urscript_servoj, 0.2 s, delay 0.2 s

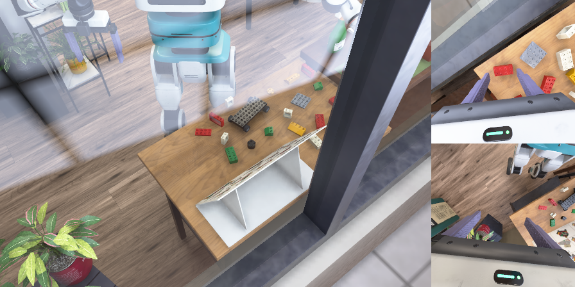R joints 98 51 -66 113 -72 115 -112, 377 -228 372, 0 0 -100, 0 100 0, 128. L joints 88 76 -124 46 -63 64 -19, 350 715 64, 0 0 -100, 30 -96 0, 78. Torso joints 395. Base. Camera 1321 274 1215, -59 -9 -81, -8 100 -5
servoj([1.7113, 0.8841, -1.1508, 1.9774, -1.2560, 2.0111, -1.9580]) # right
rq_move(0) # right
servoj([1.5289, 1.3302, -2.1653, 0.8030, -1.1053, 1.1234, -0.3316]) # left
rq_move(100) # left
set_torso([0.395])
set_base([0.000, 0.000, 0.0000])

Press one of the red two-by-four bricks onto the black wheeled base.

servoj([1.7110, 0.8821, -1.1518, 1.9755, -1.2569, 2.0110, -1.9581]) # right
servoj([1.4215, 1.2840, -2.1536, 0.7463, -1.0225, 1.0684, -0.3711]) # left
set_base([0.000, 0.000, 0.0001])
